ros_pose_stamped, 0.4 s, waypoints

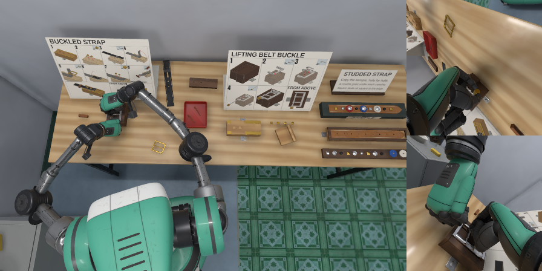R 604 149 66, -1 26 -97, -3 96 26, 0, tips 21 44 81, 17 48 125, 6 43 74, -10 40 66, -22 38 60. L 560 159 50, 67 26 -69, 15 87 47, 3, tips 17 -34 123, 18 -59 125, 7 -45 63, -10 -43 56, -22 -42 51. Base. Camera 121 -187 1149, 28 -5 -96, -16 -99 1
right_pose: {position: {x: 0.6038, y: 0.1487, z: 0.0659}, orientation: {x: 0.016, y: -0.991, z: -0.132, w: 0.003}}
right_gripper: {position: 0.0000}
right_thumb: {thumb_x: 0.0207, thumb_y: 0.0436, thumb_z: 0.0807}
right_index: {index_x: 0.0171, index_y: 0.0483, index_z: 0.1247}
right_middle: {middle_x: 0.0060, middle_y: 0.0434, middle_z: 0.0742}
right_ring: {ring_x: -0.0101, ring_y: 0.0403, ring_z: 0.0662}
right_little: {little_x: -0.0219, little_y: 0.0384, little_z: 0.0599}
left_pose: {position: {x: 0.5596, y: 0.1587, z: 0.0505}, orientation: {x: 0.158, y: 0.906, z: 0.202, w: 0.335}}
left_gripper: {position: 0.0028}
left_thumb: {thumb_x: 0.0166, thumb_y: -0.0341, thumb_z: 0.1233}
left_index: {index_x: 0.0181, index_y: -0.0589, index_z: 0.1248}
left_middle: {middle_x: 0.0069, middle_y: -0.0448, middle_z: 0.0626}
left_ring: {ring_x: -0.0098, ring_y: -0.0426, ring_z: 0.0557}
left_little: {little_x: -0.0221, little_y: -0.0418, little_z: 0.0507}
base: {forward: 0.0000, left: 0.0000, turn_left: 0.000}

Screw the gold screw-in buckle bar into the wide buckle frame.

right_pose: {position: {x: 0.6054, y: 0.1475, z: 0.0592}, orientation: {x: 0.016, y: -0.992, z: -0.128, w: 0.004}}
right_thumb: {thumb_x: 0.0212, thumb_y: 0.0437, thumb_z: 0.0807}
right_index: {index_x: 0.0171, index_y: 0.0471, index_z: 0.1246}
right_ring: {ring_x: -0.0102, ring_y: 0.0397, ring_z: 0.0662}
right_little: {little_x: -0.0219, little_y: 0.0384, little_z: 0.0598}
left_pose: {position: {x: 0.5607, y: 0.1561, z: 0.0489}, orientation: {x: 0.209, y: 0.845, z: 0.367, w: 0.329}}
left_gripper: {position: 0.0000}
left_thumb: {thumb_x: 0.0181, thumb_y: -0.0563, thumb_z: 0.1138}
left_index: {index_x: 0.0202, index_y: -0.0363, index_z: 0.1142}
left_middle: {middle_x: 0.0069, middle_y: -0.0443, middle_z: 0.0630}
left_ring: {ring_x: -0.0099, ring_y: -0.0427, ring_z: 0.0556}
left_little: {little_x: -0.0216, little_y: -0.0414, little_z: 0.0511}
base: {forward: -0.0001, left: 0.0000, turn_left: 0.000}
